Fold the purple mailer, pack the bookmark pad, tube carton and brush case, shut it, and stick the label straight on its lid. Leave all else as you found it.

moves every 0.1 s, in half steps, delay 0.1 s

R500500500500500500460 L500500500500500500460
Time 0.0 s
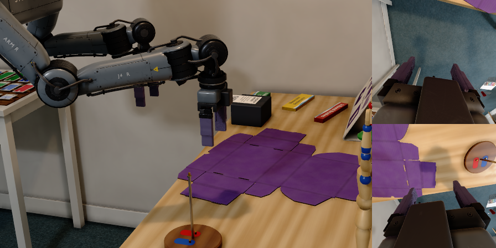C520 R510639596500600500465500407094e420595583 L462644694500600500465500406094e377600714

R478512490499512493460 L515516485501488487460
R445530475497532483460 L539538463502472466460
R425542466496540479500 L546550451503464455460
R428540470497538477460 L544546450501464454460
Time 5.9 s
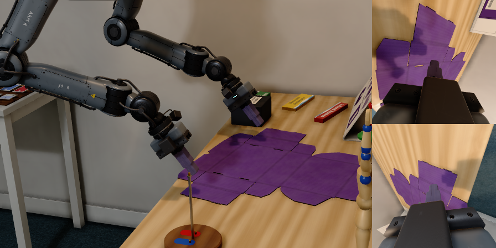C520 R497668611555582487420557519000e382590615 L549668693556578473571438466000e441598745

E417517
E398521
E398521
E418517
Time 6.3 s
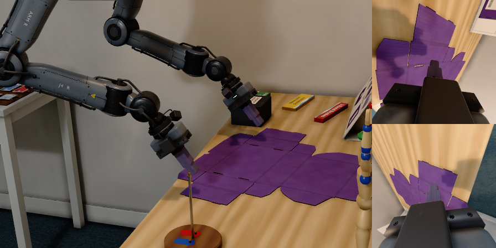C520 R497668611555582487420557519000e382590615 L550668693556578473571438466000e441598745

hold
hold
hold
hold
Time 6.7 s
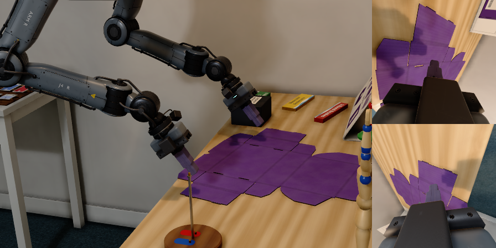C520 R497668611555582487420557519000e382590615 L550668693556578473571438466000e441598745

hold
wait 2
R504546501 L504544501
R507586503 L507584503500498500500
R507572503 L507572503
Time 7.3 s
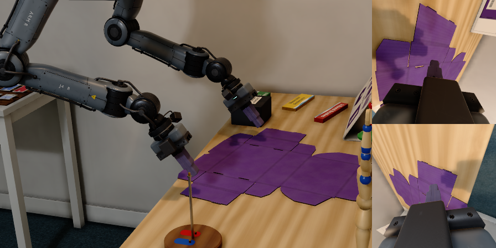C520 R497672611555582487420557519000e384591615 L550672693556579473571438466000e442598745

R502538498 L500540498
R494516485500504500500 L490518487500502500500
R487514472500506502500 L478512479500506502500
R467514461499510504500 L447512474501510506500
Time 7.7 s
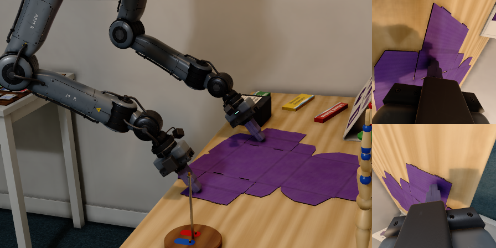C520 R498681611556582487421558520000e388593617 L551681694557578474570437467000e445600743

R446514456499510506500e478486487 L413514477502510510500
R432518480499506508500e472482490 L393516505504506512500
R430518507 L390516532504504514500
R437518512501504508500 L393516537506506513500e445464537
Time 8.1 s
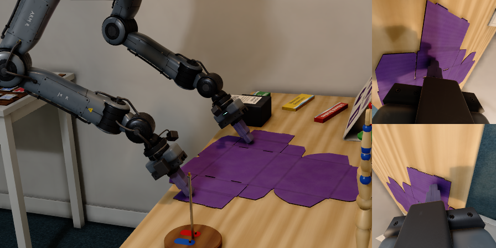C520 R492681605555582484422558523000e383590614 L539681691554579472570439463000e437596745

R446518505 L397516529506506511500e454466532
R460518490501506508500 L417516511504508510500
R471512482501508508530 L437512500503508508530
R476492488503506504500 L449490500502506502500
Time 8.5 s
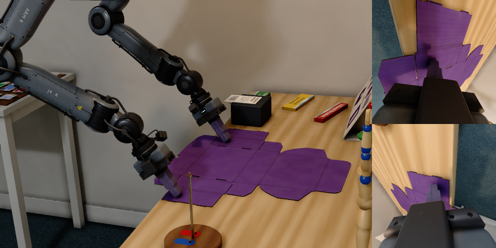C520 R484681606555582483422557525000e378587615 L522681696550582472571442459000e427589751

R473472498505502493500 L457468507501504492500
R469466521512500472500 L463460520499502470500
R460474539519498452500 L459472533497502454500
R447482549521496444500 L443482537494504450500
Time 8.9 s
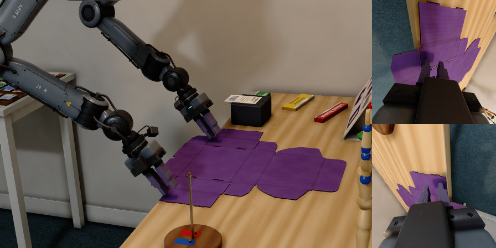C520 R479677606561578486427562529030e372581614 L513676698557576471564436457028e419582755

R447482551519496442500e474470500 L441484536490502449500
R451484548504500447500e488488524 L447484533482500452500
R450486544482506450500e503504554 L446488529475500455500
R451490546466510455500 L446490529467498461500
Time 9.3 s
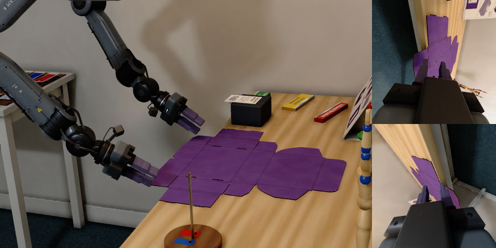C520 R468673616587548495456583536030e365574616 L501672705580548465535414463030e414574760

R451492546459514458500 L447492525460498464500
R452490544455516459500 L445494521458500464500
R457490545457514460500 L449494522460500468500
R472492531474508476500 L470494513474500480500
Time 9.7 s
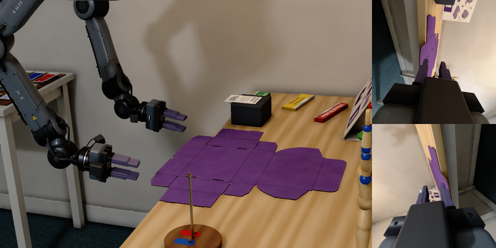C520 R456671626596514477489599511030e372580633 L488671711589513457509401489030e417579757

R491496509 L492496503
hold
R502500498500500498500
hold
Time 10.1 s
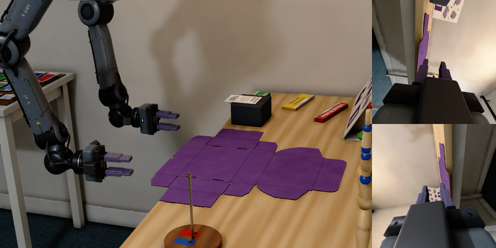C520 R453670630596501473499600500030e378583639 L484670713590500456500400500030e420582755

L500500500
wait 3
L500500498
hold
hold
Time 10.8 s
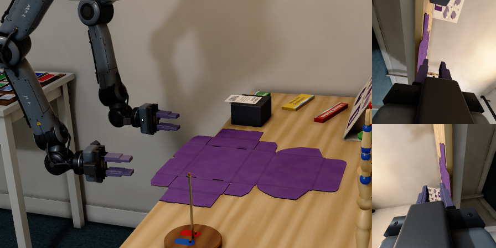C520 R453670630596500473500600500030e378584639 L484670713590500456500400500030e420582755

hold
R520534501 L522534499
R543564501500502500500 L546564495500502500500
R560558496 L563558486
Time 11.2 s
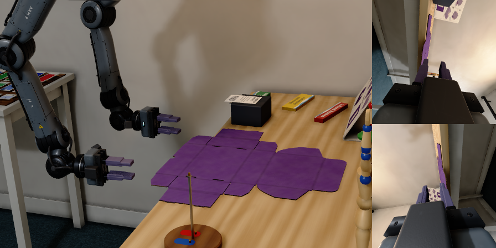C520 R455675630596500473500600500030e381586640 L486675713590501456501400500030e422585753

R556540495 L556540483
R545524489500502502500 L543522479
R544510487500502502470 L541510479500500500470
R529502493 L528504487
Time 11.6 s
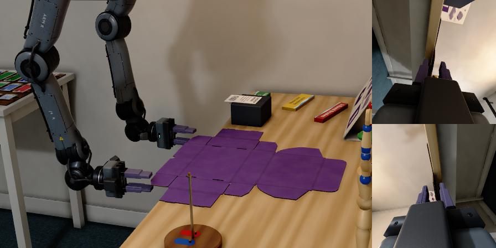C520 R467683629596499471500600499030e395595640 L498682709590500455500400500030e434594748

hold
R498500500
hold
hold
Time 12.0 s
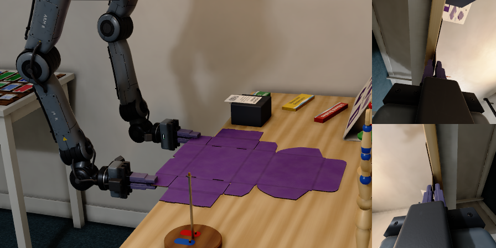C520 R469683628596500471500600500003e396595639 L501683708590500455500400500004e436595747

R502500498501498504500 L500498500501500504500
R500494498507498519500 L498494500507500519500
R495488497514500536500e410456470 L496486501514500536500
R490484500517500546500e402446447 L492482501518502548500e422430557
